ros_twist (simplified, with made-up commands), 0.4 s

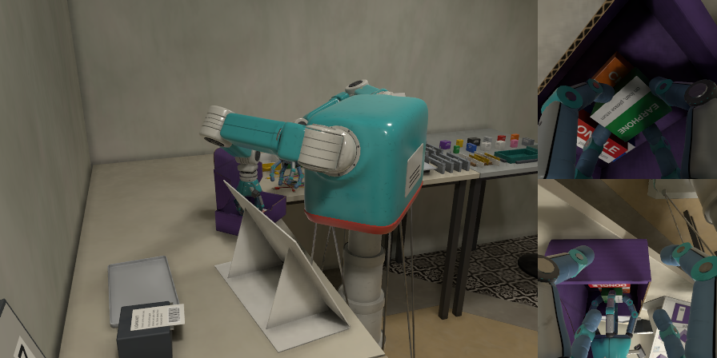R 378 -214 927, 1 53 -85, -69 61 38, 80, tips 0 -47 123, 46 0 123, 0 46 123, -47 0 123. L 414 -15 870, 0 -1 -100, 1 100 -1, 52, tips 0 34 123, 25 0 123, 0 -31 123, -29 0 123. Base. Camera -364 1275 1538, 45 -83 -34, -88 -47 -1

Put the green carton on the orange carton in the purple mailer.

right_twist: {linear: {x: 0.000, y: 0.000, z: 0.000}, angular: {x: 0.00, y: 0.00, z: 0.00}}
right_gripper: {position: 0.079}
right_thumb: {thumb_x: 0.000, thumb_y: 0.000, thumb_z: 0.000}
right_index: {index_x: 0.000, index_y: 0.000, index_z: 0.000}
right_middle: {middle_x: 0.000, middle_y: 0.000, middle_z: 0.000}
right_ring: {ring_x: 0.000, ring_y: 0.000, ring_z: 0.000}
left_twist: {linear: {x: 0.000, y: 0.000, z: 0.000}, angular: {x: 0.00, y: 0.00, z: 0.00}}
left_gripper: {position: 0.057}
left_thumb: {thumb_x: 0.000, thumb_y: 0.044, thumb_z: 0.011}
left_index: {index_x: 0.056, index_y: 0.000, index_z: 0.021}
left_middle: {middle_x: 0.000, middle_y: -0.060, middle_z: 0.019}
left_ring: {ring_x: -0.055, ring_y: 0.000, ring_z: 0.018}
cmd_vel: {linear: {x: 0.000, y: 0.000}, angular: {z: 0.000}}
